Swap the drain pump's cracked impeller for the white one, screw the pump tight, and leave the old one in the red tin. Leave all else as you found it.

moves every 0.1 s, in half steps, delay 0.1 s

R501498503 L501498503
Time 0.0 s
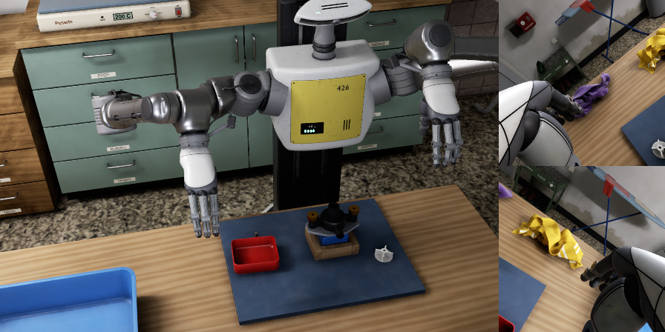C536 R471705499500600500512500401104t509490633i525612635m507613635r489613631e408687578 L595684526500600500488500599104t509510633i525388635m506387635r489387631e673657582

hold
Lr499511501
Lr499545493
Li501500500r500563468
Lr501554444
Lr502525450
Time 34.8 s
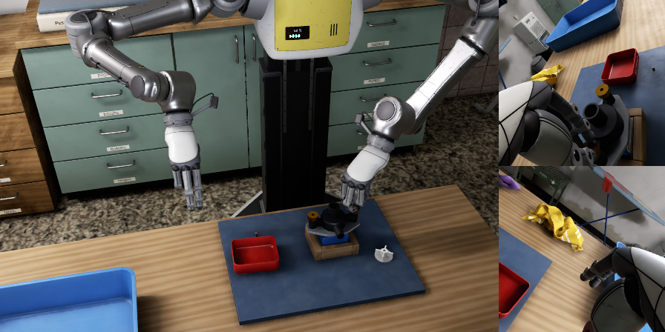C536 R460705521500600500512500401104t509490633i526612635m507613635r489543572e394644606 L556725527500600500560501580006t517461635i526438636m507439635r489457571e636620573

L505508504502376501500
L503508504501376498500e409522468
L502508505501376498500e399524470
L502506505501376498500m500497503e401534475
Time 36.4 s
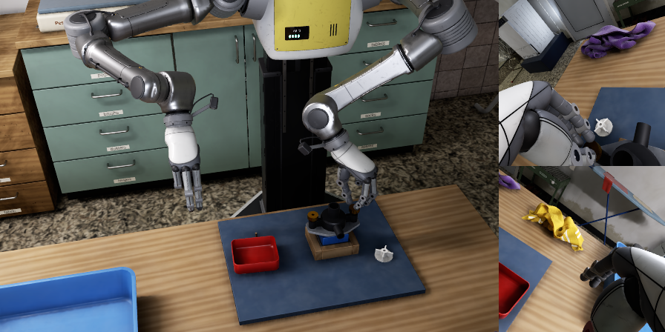C536 R460705521500600500512500401104t509490633i526612635m507613635r489543572e394644606 L556724527500600500421500561008t517461635i526438636m506434638r489457571e607628564

L505496504499624502500m500503498
L504498506499624502500e596480526
L505500504501624503500m500501499
L503500504501624503500e585486531
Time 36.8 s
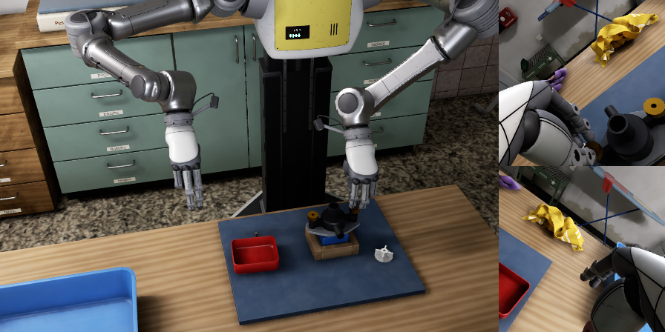C536 R461705521500600500512500401104t509490633i526612635m507613635r489543572e394644606 L556723527501600500498500600007t517461635i526438636m507437636r489457571e624622568

L504498502501624503500
L505496503499624502500
L505496503501624503500
L504498500501624503500
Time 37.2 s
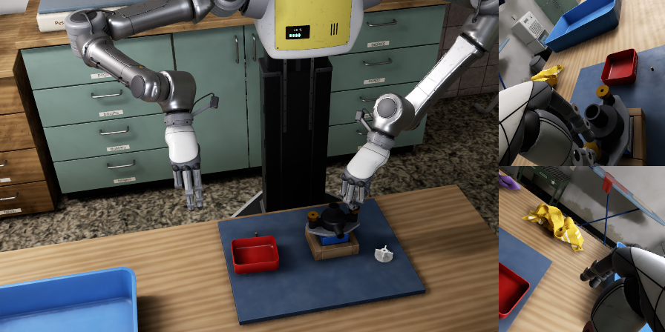C536 R461705521500600500512500401104t509490633i526612635m507613635r489543572e394644606 L556724527501600500577499564007t517461635i526438636m507438635r489457571e637618573

L503498499501624503500e442504477
L503498499501624503500
L506502501503614499500e424548469
L504508500503572499500
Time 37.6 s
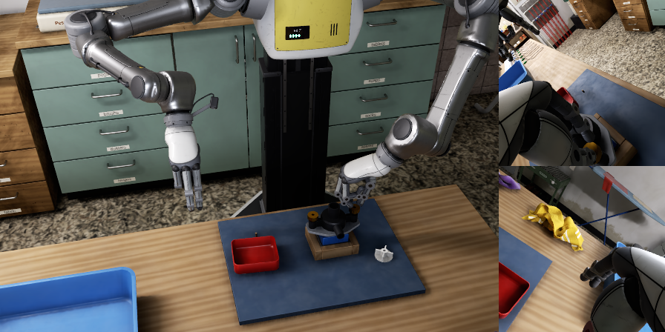C536 R461705521500600500512500401104t509490633i526612635m507613635r489543572e394644606 L556724527500600499598500480007t517461635i526438636m507438635r489457571e627618570

L504514502503520499500
L503512504502456501500
L503506504500406500500
L503506504500382500500
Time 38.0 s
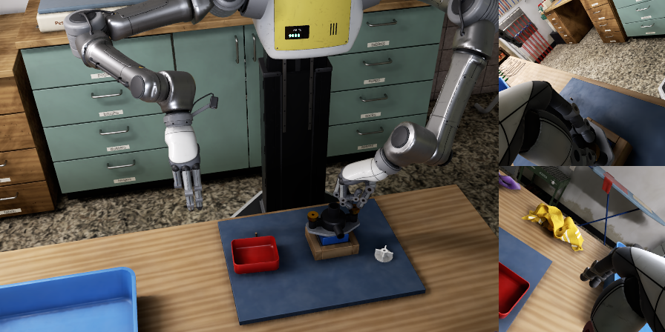C536 R460705521500600500512500401104t509490633i526612635m507613635r489543572e394644606 L556725527500600500598500482007t517461635i526438636m506439634r489457571e624622568

L503506504500376500500m501499502
L503506504500374500500
L503506504500374500500
L505506504500374500500t500499499m500498502
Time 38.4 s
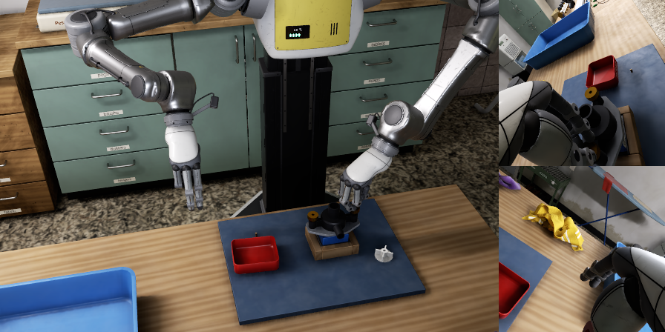C536 R461705521500600500512500401104t509490633i526612635m507613635r489543572e394644606 L556725527500600500576500565006t517461635i526438636m507439634r489457571e636619573

L504506506500376500500e457530479
L502506505501376498500m500498502
L500508504499376497500m500498502e412530467
L500508504499376497500t500501501e402530469
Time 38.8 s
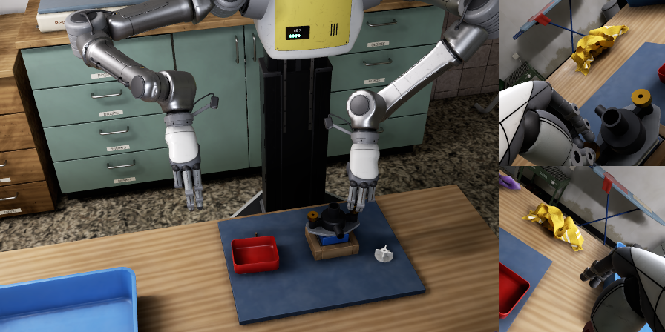C536 R461705521500600500512500401104t509490633i526612635m507613635r489543572e394644606 L556725527499600500497500600006t517460634i526438636m507439635r489457571e630623570

L502508505501374498500e399534474
L502506505502376496500e407542481
L501506507502384496500m500497503
Re502502496 L501496507501426498500e448524493
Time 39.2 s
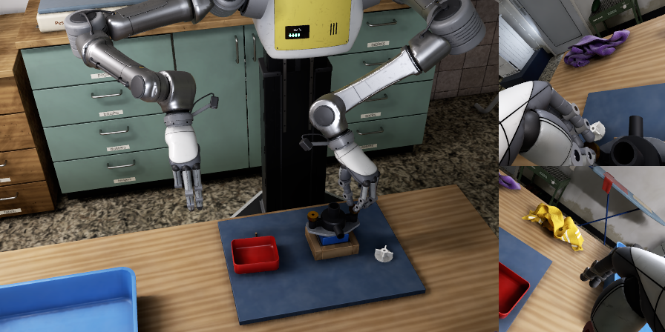C536 R461705521500600500512500401104t509490633i526612635m507613635r489543572e394644606 L556725526499600499420500561006t517460634i526438636m507439635r489457571e612629565

L501486507501478498500m500496502
L502488505501544498500m500498501
L503490504500594500500m500501499e554468508
L505496504500618500500e577466514
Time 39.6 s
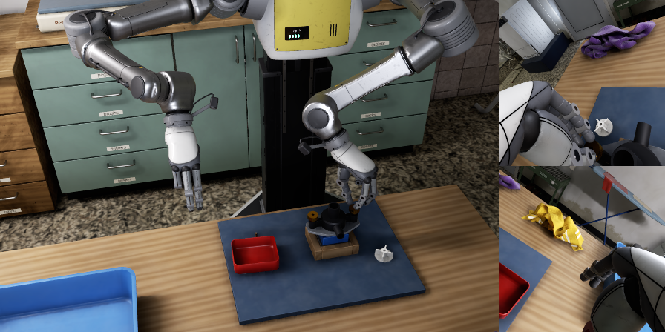C536 R460705521500600500512500401104t509490633i526612635m507613635r489543572e394644606 L556724527500600500421500561008t517461635i526438636m507436637r489457571e608630565

L505498504499624502500m500502498e585472521
L503502504499624502500
L503500504499616502500e586486528
L505510504499576502500
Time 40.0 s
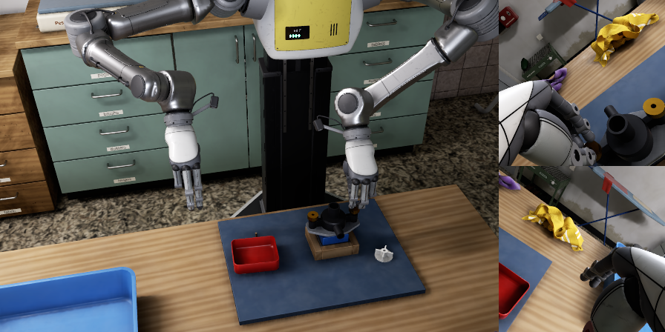C536 R461705521500600500512500401104t509490633i526612635m507613635r489543572e394644606 L556724527501600500497500600007t517461635i526438636m507438635r489457571e625624568

L503514504501522503500
L502512501501456503500
L500508500502404501500i500499500e436532476
L502508501500380500500e407530472
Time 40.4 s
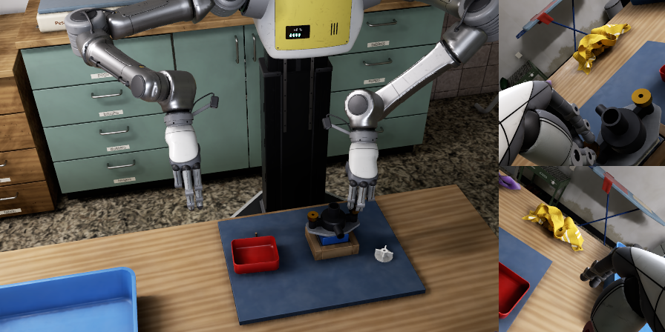C536 R461705521500600500512500401104t509490633i526612635m507613635r489543572e394644606 L556725527499600500496500600005t517461635i526440635m507438635r489457571e630625570

L502508501501376498500i500497501e399532474
L503506504501376498500i500496502e407540481
L504506506501384498500i500495502m500498502
L503506508501424498500
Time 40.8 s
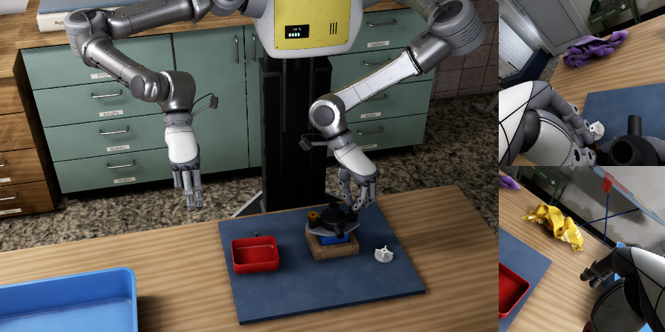C536 R460705521500600500512500401104t509490633i526612635m507613635r489543572e394643606 L556725526499600499421500561005t517461635i525441635m507439635r489457571e612631565

Li501494502
L504508506501494498500
hold
Li501495501
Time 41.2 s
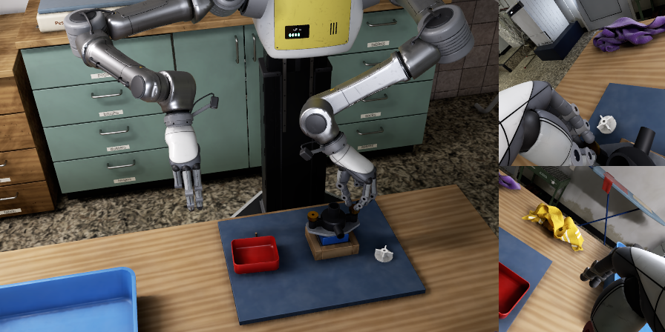C536 R461705521500600500512500401104t509490633i526612635m507613635r489543572e394643606 L556725527500600499409500541006t517461635i525439635m507439635r489457571e607634564

Li501495501m500498501
Li501495501m500497501
L503498504t499503499i501491501m500493501
L503488504502502501500t499507499i501486501m500489501
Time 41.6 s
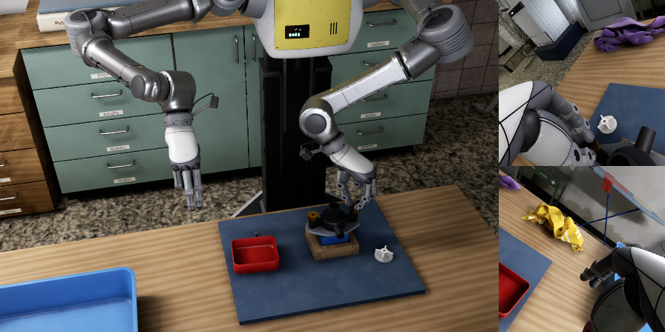C536 R461705521500600500512500401104t509490633i526612635m507613635r489543572e394643606 L556725527500600499409501541007t517461635i525438635m507438635r489457571e606634564

L504480502502534501500t498510499i500483500m500485500e519474502
L504476502500578500500t499509500i499493499m500492499e548456507
L505482503500602500500i499500499m500497499e567460512
L505492504500608500500i500504500m500501500e578470517
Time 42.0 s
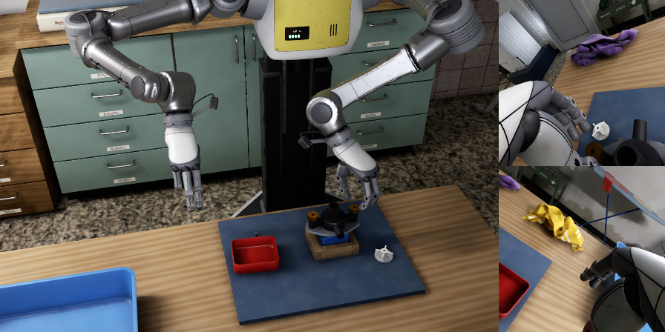C536 R460705521500600500512500401104t509490633i526612635m507613635r489543572e394644606 L556722527501600500430500571032t515471634i526422635m507424635r489457571e612629565

L503498504499610502500e585478522
L503500504499610502500m500501500
L503498504501610503500e581484530
L503500504501608503500
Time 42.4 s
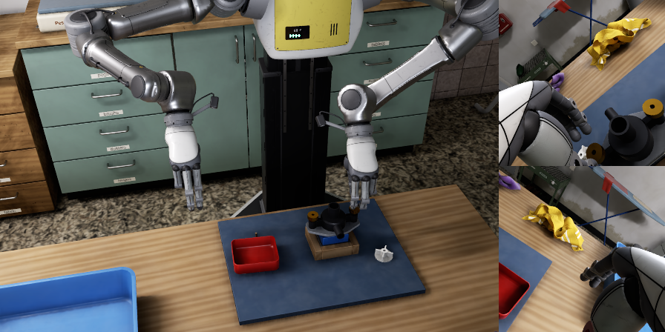C536 R461705521500600500512500401104t509490633i526612635m507613635r489543572e394644606 L556721527501600500502500600031t515473634i526426635m507425635r489457571e628623569

L504512502499574502500
L504530502499532502500
L502534501501506503500
L502524501e499524497
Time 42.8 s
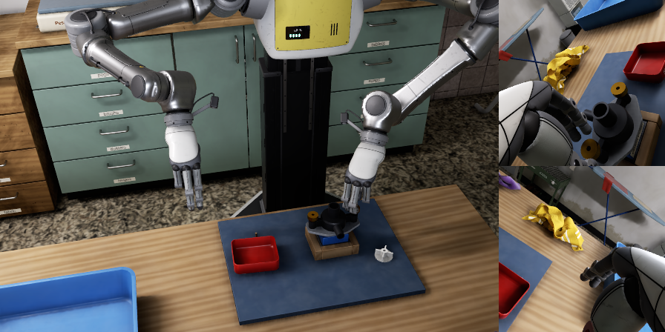C536 R461705521500600500512500401104t509490633i526612635m507613635r489543572e394644606 L556726527501600500544500590031t515473634i526426635m507426635r489457571e637624573

L504512502e495514497
Le496506498
L501498503
hold
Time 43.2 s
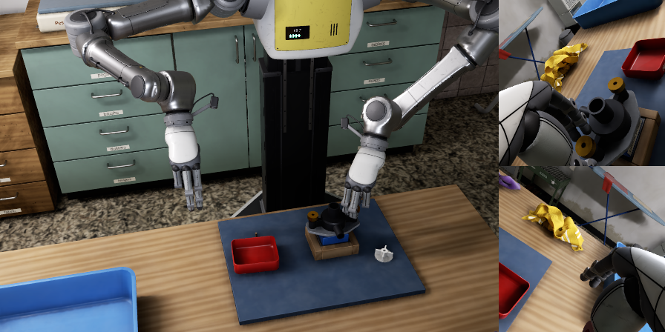C536 R461705521500600500512500401104t509490633i526612635m507613635r489543572e394644606 L556728527500600500544500590031t515473634i526426635m507426635r489457571e638627573

Li500501500m500501500
L502500501t501496500i500505500m500504500
L502500501i500505500m500505500
L502500501i500505500m500505500
L502500501500498500500t501497500i500505500m500505500
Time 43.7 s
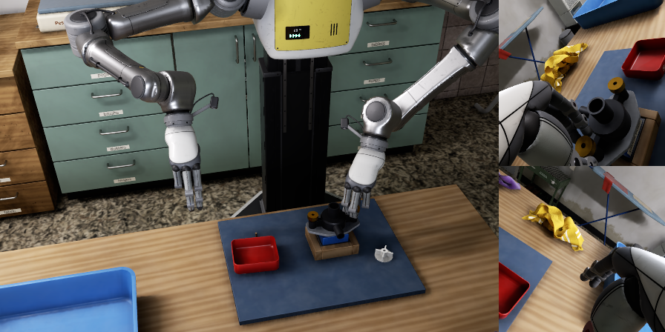C536 R461705521500600500512500401104t509490633i526612635m507613635r489543572e394644606 L556728527500600500544500590023t515469634i526430636m507429635r489457571e638627573

L502498501500474500500t500497500m500499500
L501498503500444500500t500499499i499502499m500501499e473516487
L501500503500426500500t501487496i498507497m500507497r500499498e456518481
L501500503498420499500t502476491i498513495m499513495r500500497
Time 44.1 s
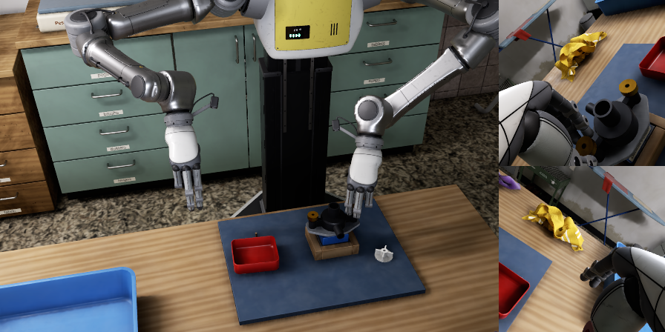C536 R461705521500600500512500401104t509490633i526612635m507613635r489543572e394644606 L556728527500600501519500598021t515469634i526432636m507431635r489457571e635629572

L501498503498420499500t503471489i498515495m499514494r500500497e441520479
L501498503499422497500t503472490r500500497
L501494503499446497500t502472490i497515495r500500497
L501490503499476497500t502472490r500500497
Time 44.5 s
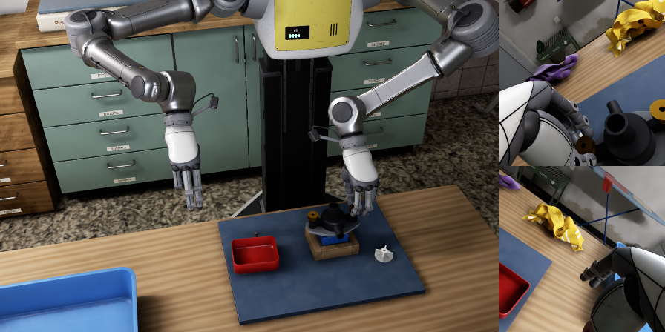C536 R461705521500600500512500401104t509490633i526612635m507613635r489543572e394644606 L556728527500600500464500593017t516466633i526433635m506433634r489456567e625633568

L503484504t502473490r500500497
L503478504500500500500t502474490m500512495r500499497
L501482503t501481494i498511497m500508497r500499497
Lt501481494
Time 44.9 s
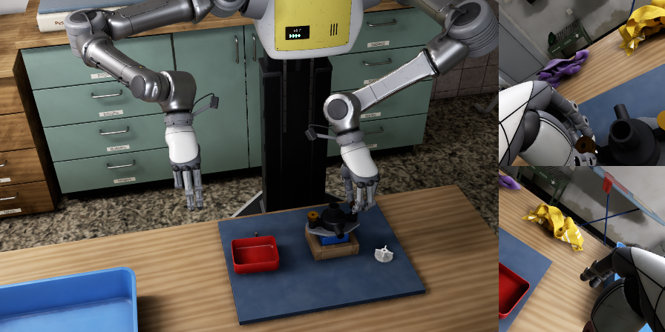C536 R461705521500600500512500401104t509490633i526612635m507613635r489543572e394644606 L556725527500600500459500591017t516466634i526433635m506433634r489456563e623632567

Lt501481494r500499498
L502498501t501481494i498511496
Lt501481494r500499499
Lt501481494r499498499
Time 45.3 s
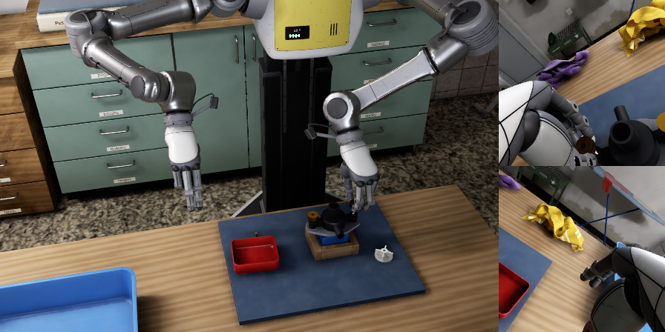C536 R461705521500600500512500401104t509490633i526612635m507613635r489543572e394644606 L556725527500600500459500591017t516467634i526433635m506433635r489455561e623632567

Lt501481493
L503496504t500481493e498496499
Lt500481494e498496499
Lt500481494
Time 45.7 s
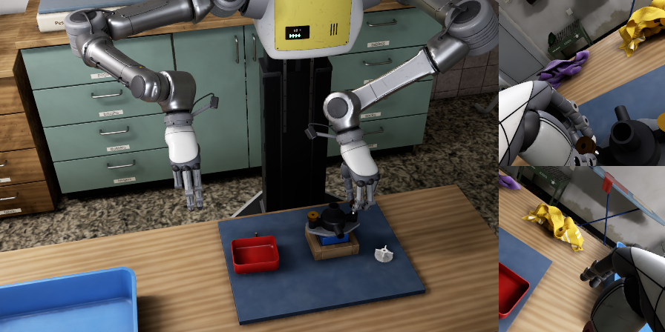C536 R461705521500600500512500401104t509490633i526612635m507613635r489543572e394644606 L556725527500600500459500591017t516467633i526433635m506433635r488453560e623631567

L504498502t500481494
Lt500481494
R512498503t501505501i500497501m500497500 L506496505500502500500t500481494
R534502503t501508501i500493501m500494500 L516490514500510500500t500481494
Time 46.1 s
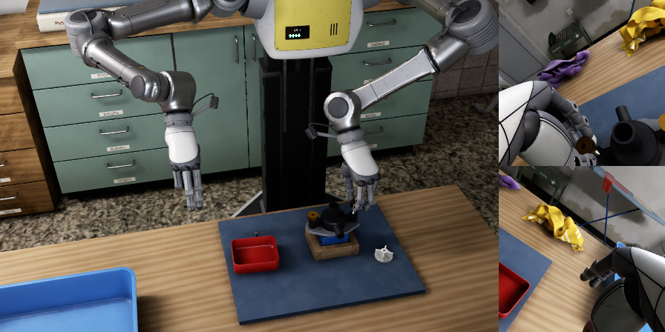C536 R461705521500600500512500401104t509490633i526612635m507613635r489543572e394644606 L556725527500600500460500591017t516467634i526433635m506433635r488453560e623631567

R561508502500498500500t502510500i500490500m500491500 L531498523500522500500t500481494
R587514504t502510500i500490500m500490500 L546526533499534502500t500481494e563508521
R604516505499498502500t502510500i500491499m500489500 L555556539499540502500t500481494e570526524
R611516504t502510500i500491500m500489500 L549572537500544500500t500478492i498512496m500510496
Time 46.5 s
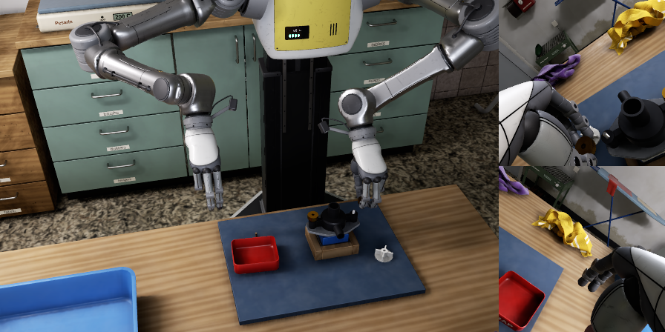C536 R474708521500600500513500401082t511502634i526600636m506602635r489543572e399650599 L563728532500600499477501597017t516467634i526433635m506433635r488453560e631631570

R611516504500498500500t502510500i500490500m500489500 L539576530502542501500t500475490i498514495m500511495
R608518505500496500500t502511500i500490500m500489500 L527572522502538501500t501472489i497515495m500512495e537546520
R608518505t502510500i500489500m500489500 L519564516500532500500t501472489e525544516
R611516504498498499500t502510500i500489500m500489500e585550438 L511554510500526500500t501473489i497515494e514540513
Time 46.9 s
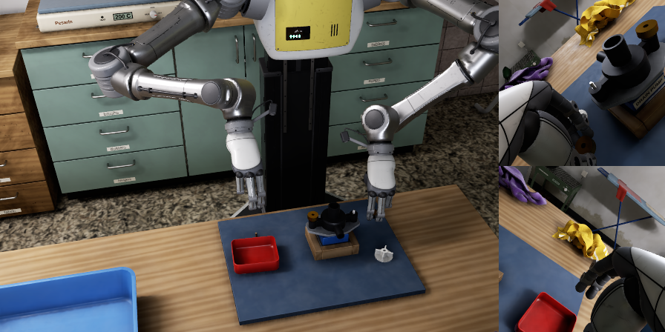C536 R498712522500600500515500401056t513515634i526588636m506588635r489543572e411660584 L571743537501600500506500600017t516466633i526433635m506433635r488453560e642639575

R611516504498498499500t501509500i500489500m500489500e589546443 L506544505499518502500t500473490e507532508
R608516505t501509500i500489500m500489500e591540448 L503532504t500473490
R600514503500498500500t501509500i500489500m500489500e588532455 L499520502t500475491i497515495
R582512504t501509500i500489500m500489500 Lt499482494i498511497m500508497
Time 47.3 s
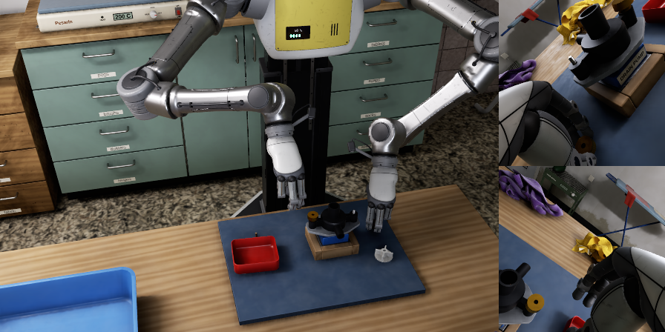C536 R521716522500600500516500401031t515526634i526574636m506574635r489543572e430670572 L572752538500600500516500599017t516466633i526433635m506433635r488453560e644646577

R557510505498498499500t501509501i500494500 L499500502t499481494
R527502504498498499500t501509501i500494500m500495500 Lt499481494
Rt500501499i500496499m500497499r500500499 Lt499481494i498511496
Rt501515494i498489497m500489496r500501497 Lt499481493
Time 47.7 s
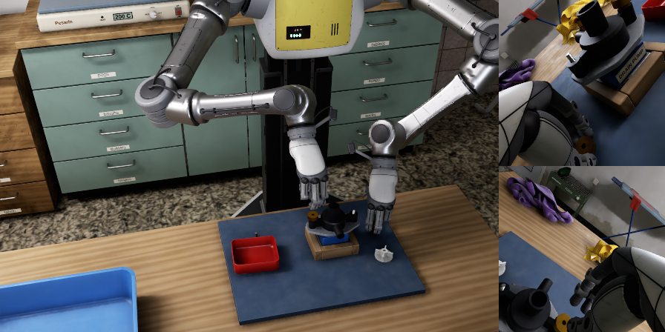C536 R531718522500600500517500402011t516537635i526564636m506564636r489543572e441673567 L572753538500600500516500599017t516467634i526433636m506433635r488453560e644647577

R499498502t500502500i500499500m500498500r501500500 Lt499481493
Rt501512497i499496498m500497498r500500499 Lt499481493
Rt501518493i499493497m500495497r500500497 Lt499481494
R501496503t499496501i501502501m500502501r500500501 L500498500t499481494
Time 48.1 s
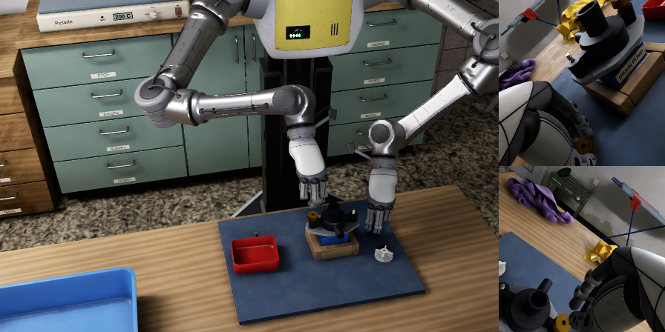C536 R531718522500600500517500402000t518546632i525558634m506559633r489543570e441673567 L571753538500600500516500599017t516467633i526433635m506433635r488453560e644647577

Rr500500502 Lt498481494
Ri500503501m500505503 L499498502t498481494
Lt498481494
Lt498481494
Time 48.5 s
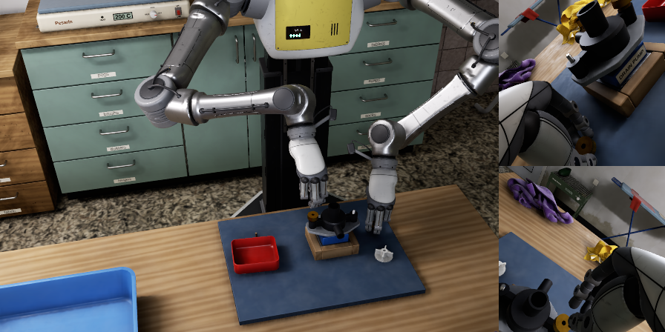C536 R531717522500600500517500402006t517540634i525562635m507562635r489543571e441673567 L571753538500600500516500599017t516467633i526434635m506433635r488453560e644647577

Lt498481494
Re497470488 Lt498481494
Re495430473 Lt498481494
Re498406468 Lt498481494
Re506402469 Lt498481494
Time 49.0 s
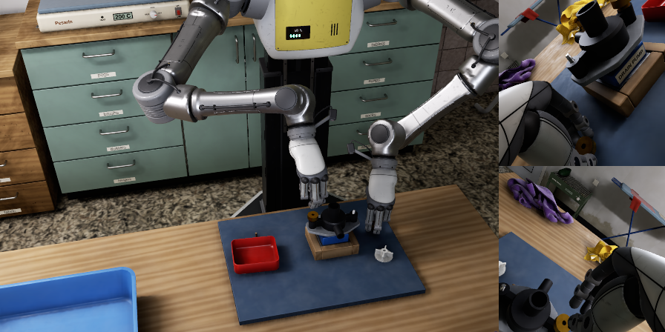C536 R531717522500600500518500402006t517539634i525562635m507562635r489543571e440666565 L571753538500600500516500599017t516467634i526434635m506433635r488453560e644647577

Re511402472 L499498502t498481494
Re518406475 Lt498481494
Re528406478 Lt498481494
Re532406480 Lt498480494
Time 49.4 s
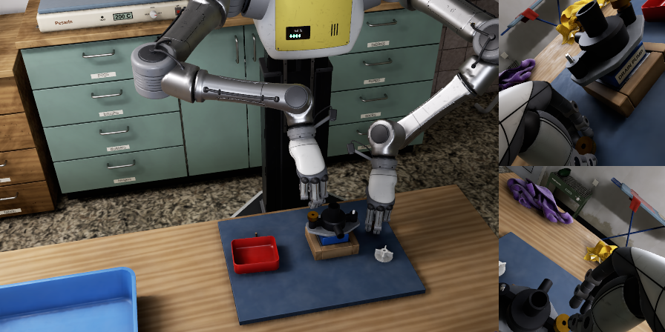C536 R531718522500600499517499402006t517539634i525562635m507562635r489543571e442646559 L571753538500600500516500599017t516467634i526434635m506433635r488453560e644647577

Re539410483 Lt498480494
Re546410486 Lt498481494
R501498503e556412489 Lt498482494i498509497m500507497
R500506504502530501500e567454485 Lt499492498i499504499m500503499
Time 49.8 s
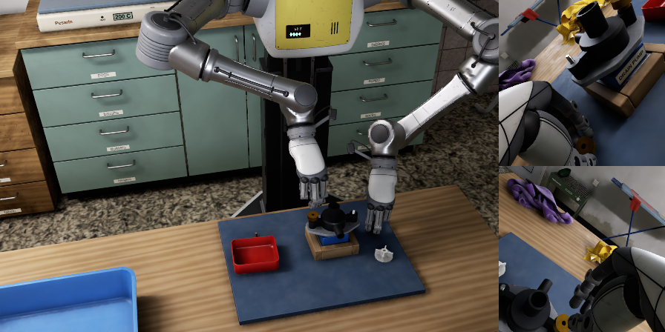C536 R531717522501600499518499402006t517539634i525562635m507562635r489543571e449625556 L571753537500600500516500599017t516467634i526434635m506433635r488453560e644647577

R501514503502570501500 L502496501t500501500i500499500m500499500
R503526504502594501500
R503526504499602502500
R502522505499604502500e590552483 L499496502t500500499i500499500m500499500
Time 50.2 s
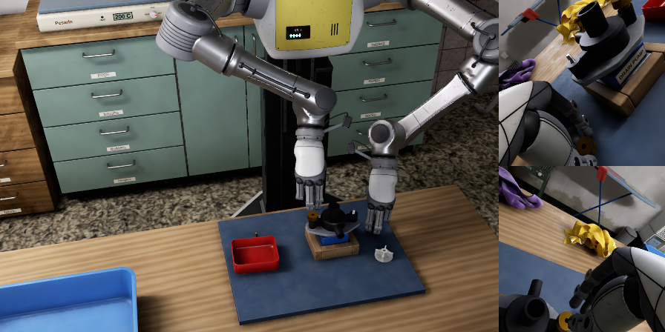C536 R531720522501600500477501403006t517539634i525562635m507562635r489543571e463623552 L571753538500600500516500599021t515469634i526432636m507431635r488453560e644647577

R502518505501600503500e580546489 L499494502t500501500i500498500m500498500
R502520505501572503500e558542494 L498476504500502500500t499505500i500493500m500494500r500501502e498496499
R500522504 L498452508500504500500t498509500i500490500m500491500r500502505e507460499
R498516504500472500500 L496424518500506500500t498511500i499488500m500489500r500501505
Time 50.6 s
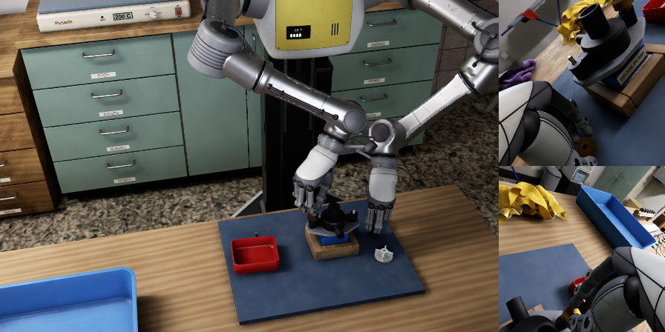C536 R531725522500600500421500438006t517539634i525562635m507562635r489543571e478632550 L571751537500600500516500599025t515470634i526429635m507429635r488453560e645646577

R496508505500418500500 L495404529500510500500t498511500i499489500m500489500r501501506
R497506505500386500500 L494408532500512500500t499507500r501501505e519426511
R498506504502376501500i501502501 L496426527501512498500r500501505e514432509
R498506504502374501500m501502501 L497454516r500501503e505454504
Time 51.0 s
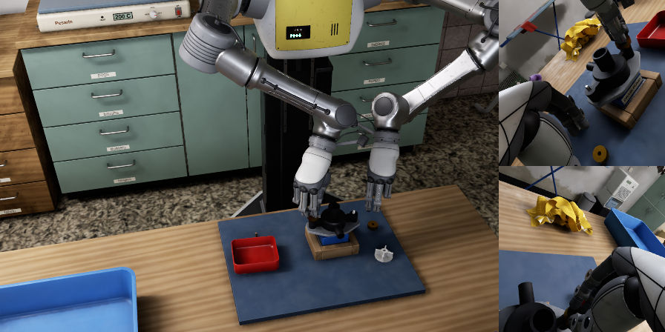C536 R531726522500600499457499410005t517539634i525560634m507560635r489543571e471627550 L571733543500600499523501597051t513483634i525416636m507416635r489455568e649632579

R498506504503374499500 Lr500501502
R499506506503380499500i502505502m501503501e441462521 L499498502502500501500
R498508508501386498500e490444513
R501510507501390498500i502506503m500504502e568416501
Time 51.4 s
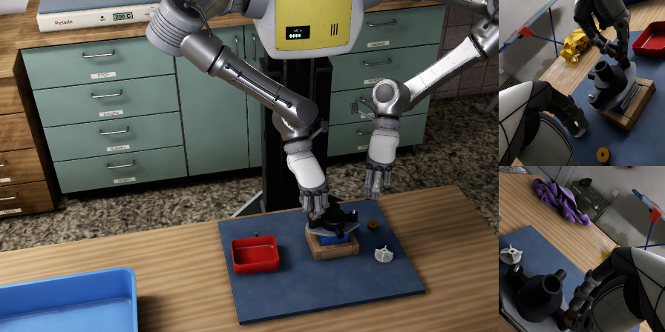C536 R531726522499600500542501409004t517539634i525559634m507560634r489543571e456618555 L570727545500600500526500597053t513484634i525415635m507415635r489457571e649626579

R503508504498396499500i502507503e637412496
R502506501498400499500i502509503e648444497 L504500502
R499506502501392503500i502511503
R498506504501382503500i502511503m500504502
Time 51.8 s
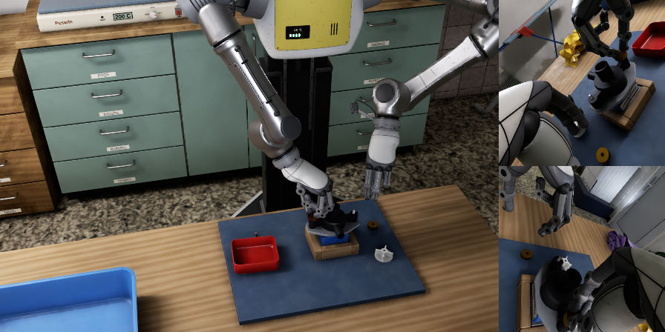C536 R531726522501600499593498464005t516538634i525557634m507561635r489543571e475601555 L570728545500600500526500597053t513484634i525415635m507415635r489457571e649626579

R498506504501376503500i502511503e581548488
R497506505501382503500i500501500e578558488
R497506505499420502500t500502500i499495499m500504503
Ri499494498m500505503
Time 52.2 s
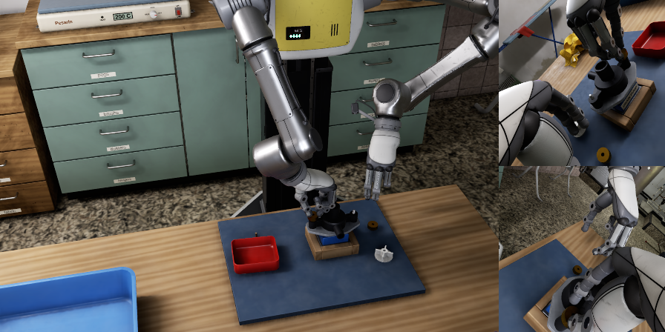C536 R531726522501600500589499546009t517539634i527568637m507561634r489543571e492607554 L570728544500600500526500597053t513484634i525415635m507415635r489457571e649626579

R499504506500492500500
Rm501507503
Rm501507503
R499504506
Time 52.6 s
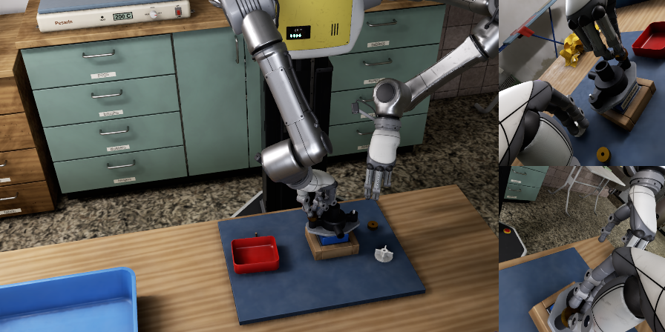C536 R531726522500600500581500558005t517540634i526562635m506560635r489543571e495608554 L571727545500600500526500597053t513484634i525415635m507415635r489457571e649626579

R499496506t500499500m501507504
R499486506502504501500
R499486506500544500500
R500492504500590500500m500499499
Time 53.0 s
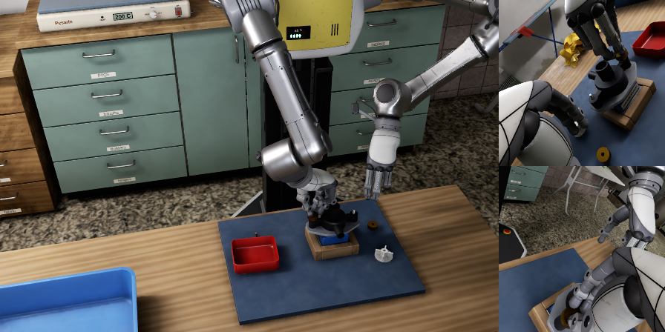C536 R531725522500600500582500557008t517539634i526562635m507566638r489543571e495607554 L571728544500600500526500597053t513484634i525415635m507415635r489457571e649626579

R498496504499616497500m499497498
R498498504499622497500m499496497
R498498504498614499500
R500500504500604500500m500498499
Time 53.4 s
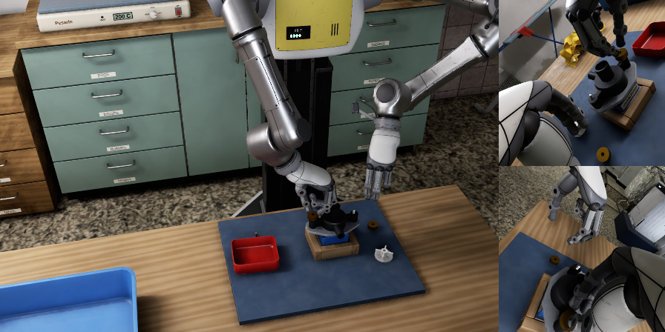C536 R531724522500600500599500486007t517539634i526562635m507564636r489543571e483598556 L571727545500600500526500597053t513484634i525415635m507415635r489457571e649626579

R498502508502598501500e351580496
R495500506500598500500e376600496
R494496499498600499500e443586493
R503494499496606498500
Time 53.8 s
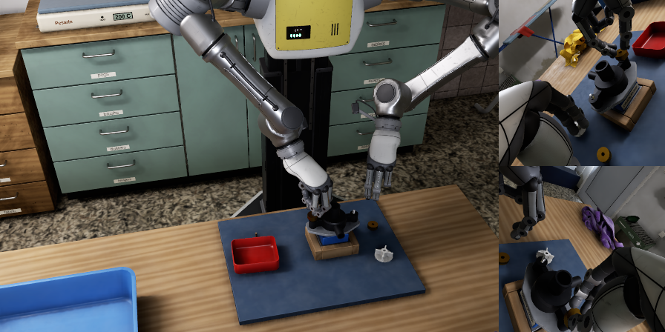C536 R531725523499600501563502422007t517539634i526562635m507562635r489543571e458610556 L570727544500600500526500597053t513484634i525415635m507415635r489457571e650626580

R506498501498616499500e558552476
R505500503497622501500
R506500501497622501500
R504502502499622502500
